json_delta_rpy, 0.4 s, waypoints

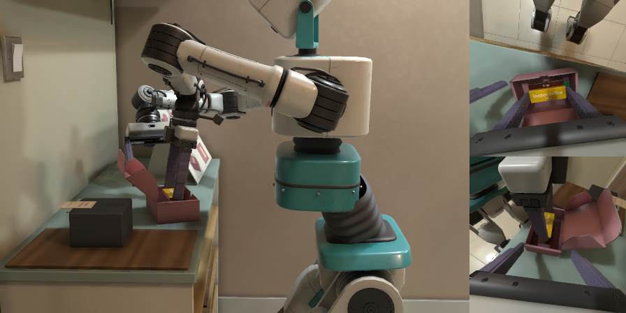R 451 -100 71, -29 55 -79, 89 46 0, 122. L 395 -21 63, 15 9 -98, -42 91 1, 93. Base. Camera 104 1290 412, 10 -98 -19, -99 -10 1

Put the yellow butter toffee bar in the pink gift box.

{"right": {"position": {"x": -0.1, "y": 0.1, "z": 0.1}, "rotation": {"roll": 0.0, "pitch": -0.1, "yaw": 0.3}}, "left": {"position": {"x": 1.8, "y": -0.2, "z": -27.0}, "rotation": {"roll": -0.7, "pitch": -0.6, "yaw": 0.0}, "grip": 0.84}}
